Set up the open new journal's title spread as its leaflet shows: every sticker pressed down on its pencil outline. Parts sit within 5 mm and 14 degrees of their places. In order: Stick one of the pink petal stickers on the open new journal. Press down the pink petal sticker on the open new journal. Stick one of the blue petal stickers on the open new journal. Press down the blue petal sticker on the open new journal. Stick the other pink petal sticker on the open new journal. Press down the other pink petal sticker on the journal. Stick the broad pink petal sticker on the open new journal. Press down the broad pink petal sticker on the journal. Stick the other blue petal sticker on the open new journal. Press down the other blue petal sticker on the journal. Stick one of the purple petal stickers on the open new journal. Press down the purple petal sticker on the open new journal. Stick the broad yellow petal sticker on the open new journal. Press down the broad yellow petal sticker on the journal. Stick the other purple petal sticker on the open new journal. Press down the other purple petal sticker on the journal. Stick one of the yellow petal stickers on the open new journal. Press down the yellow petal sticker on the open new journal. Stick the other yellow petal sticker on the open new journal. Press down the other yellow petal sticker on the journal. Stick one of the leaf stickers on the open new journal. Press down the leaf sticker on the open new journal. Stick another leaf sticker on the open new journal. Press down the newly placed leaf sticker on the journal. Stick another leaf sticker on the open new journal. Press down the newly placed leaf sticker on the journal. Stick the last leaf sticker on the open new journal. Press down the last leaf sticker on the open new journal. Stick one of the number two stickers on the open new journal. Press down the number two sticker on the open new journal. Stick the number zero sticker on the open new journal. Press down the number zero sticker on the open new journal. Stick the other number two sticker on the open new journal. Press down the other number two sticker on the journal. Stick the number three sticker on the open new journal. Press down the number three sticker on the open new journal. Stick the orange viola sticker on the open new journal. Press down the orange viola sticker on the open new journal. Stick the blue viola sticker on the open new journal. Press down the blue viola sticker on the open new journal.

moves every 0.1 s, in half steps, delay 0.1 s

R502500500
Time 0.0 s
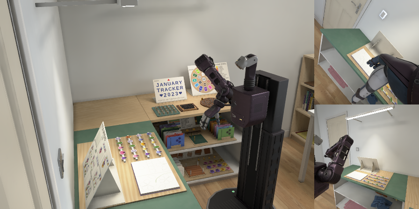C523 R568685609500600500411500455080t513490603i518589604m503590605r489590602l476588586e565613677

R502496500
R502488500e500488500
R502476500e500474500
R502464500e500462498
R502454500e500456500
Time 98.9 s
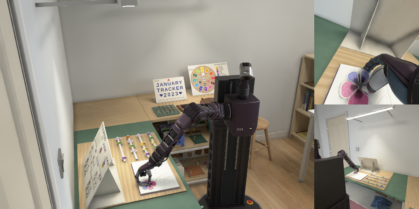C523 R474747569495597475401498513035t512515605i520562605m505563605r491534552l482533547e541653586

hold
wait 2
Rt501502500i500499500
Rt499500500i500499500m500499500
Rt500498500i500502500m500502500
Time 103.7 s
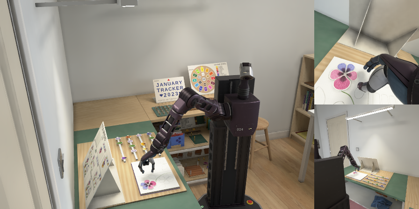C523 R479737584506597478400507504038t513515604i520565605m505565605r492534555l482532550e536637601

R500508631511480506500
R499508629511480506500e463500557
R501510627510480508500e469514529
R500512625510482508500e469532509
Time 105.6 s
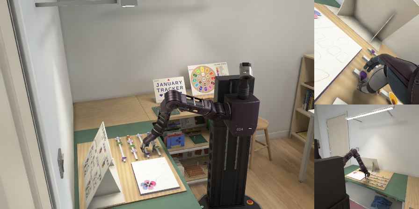C523 R478745643500600494404498473040t512513604i520566605m505566605r492534556l482533550e517648620

R492516500
R498518500
R500512500
hold
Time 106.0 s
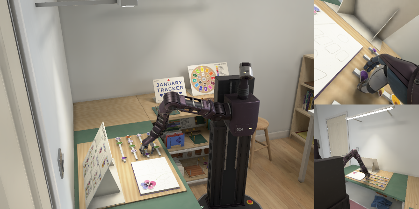C523 R477748643500600495404499473040t512513604i520566605m505566605r492534556l482533550e515651621

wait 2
Rt500505500i500495500m500495500
R502496498500500502500
Rt500505500i500495500m500495500
Rt500502500i500499500m500499500
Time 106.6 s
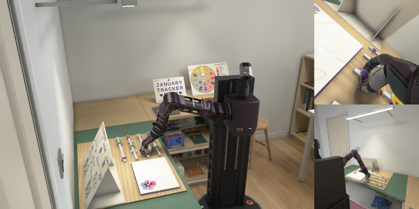C523 R477749643500600495404498473034t513516605i520563605m505562605r492534556l482533550e515651621

Rt500502500i500499500m500499500r500500499l500500499
Rt500503499m500498499r500500498l500500498
Ri500498499
Ri500498500r500500498
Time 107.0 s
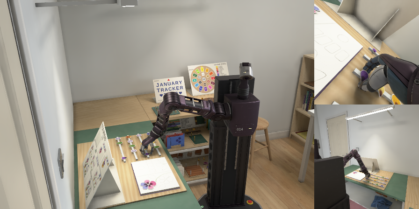C523 R477748643499600495404498473031t512517605i520561605m505561605r492534555l482533549e515651621

R504494499t500503500
R504490499l501500499
R502484500
R502480500
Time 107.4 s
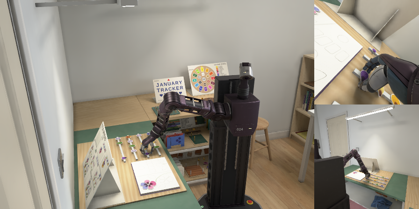C523 R477748643499600495404498473031t512517604i520561606m505561605r492534553l482533548e516651620

R502484500
hold
hold
hold
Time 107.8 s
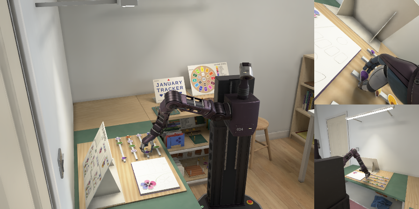C523 R477745643499600495404498473031t512517605i520561606m505561605r492534553l482533547e517649620

hold
R508490482500498500500
R514482462500494500500
R525478435500492500500
R532480411500488500500e538462467
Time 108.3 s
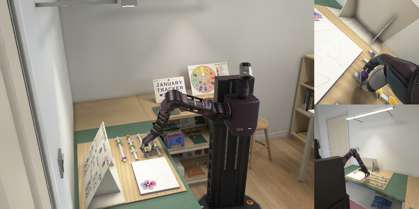C523 R478743640499600495404498471031t512517605i520561606m505561605r492534553l482533547e519647618

R541484387500486500500
R546490371500484500500
R549496367500482498500e555482441
R548500365498482498500e556488445
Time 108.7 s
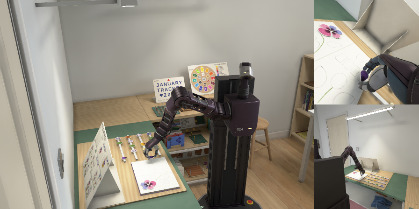C523 R485740619500600495407498462031t512517605i520561606m505561605r492534553l482533547e528640608

R549504367498482498500e556496445
R547508375500484500500e554504445
R540512391500486500500
R532516413500488500500
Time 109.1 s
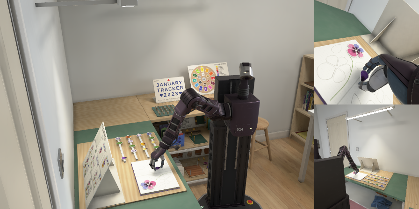C523 R494741592501600495413498451031t512517605i520561606m505561605r492534553l482533547e540639596

R522518440498490500500
R515516464
R509516484
R505512495
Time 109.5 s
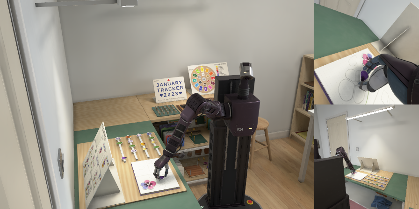C523 R499745578501600495416498446031t512517605i520561606m505561605r492534553l482533547e546643588

R500508500
R500506502
hold
hold
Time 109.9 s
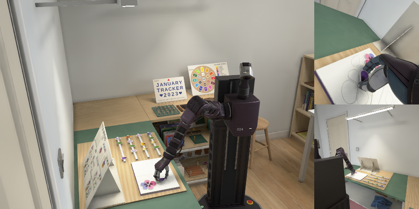C523 R499747577501600495416498446031t512517605i520561606m505561605r492534553l482533547e546645587

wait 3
Rt500502500m500499500
Rt499500500i500499500m500499500
Rt500498500i500502500m500502500
Rt500496500i500504500m500504500
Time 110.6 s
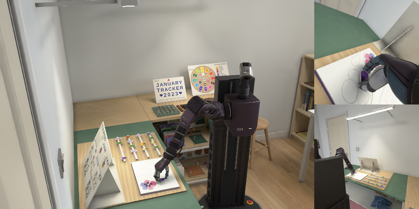C523 R499747577501600494416498446031t512517605i520561606m505561605r492534553l482533547e546645587

Ri500504500
Rt500497500
hold
Rt500498500
R502496500t500498500
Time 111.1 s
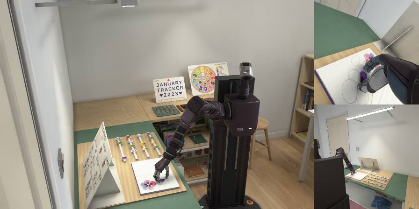C523 R499747577501600494416498446038t512514605i520565606m505565605r492534553l482533547e546645587

R502490500
R507488505503500495500i500501500r500500501l500500501e492480518
R519488512508500488500t500501500
R524492517511500483500r500500502
